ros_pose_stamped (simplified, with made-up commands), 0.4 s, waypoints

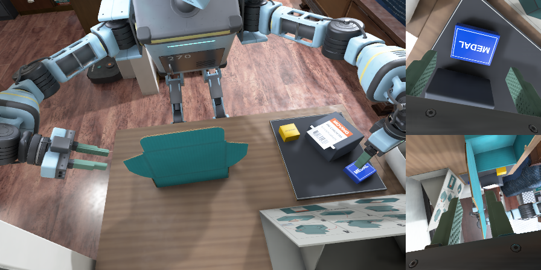R 618 -270 201, 0 85 -53, -100 0 -1, 30. L 668 453 103, -1 1 -100, 36 -93 -1, 88. Base. Camera 965 -25 708, -60 2 -80, 13 99 -7
right_pose: {position: {x: 0.6177, y: -0.2700, z: 0.2013}, orientation: {x: -0.620, y: 0.619, z: 0.339, w: 0.343}}
right_gripper: {position: 0.0302}
left_pose: {position: {x: 0.6683, y: 0.4525, z: 0.1026}, orientation: {x: -0.983, y: -0.185, z: 0.004, w: 0.003}}
left_gripper: {position: 0.0879}
base: {forward: 0.0000, left: 0.0000, turn_left: 0.000}

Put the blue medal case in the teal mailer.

right_pose: {position: {x: 0.6176, y: -0.2700, z: 0.2012}, orientation: {x: -0.620, y: 0.619, z: 0.339, w: 0.343}}
left_pose: {position: {x: 0.6710, y: 0.4520, z: 0.0288}, orientation: {x: -0.984, y: -0.180, z: 0.002, w: 0.003}}
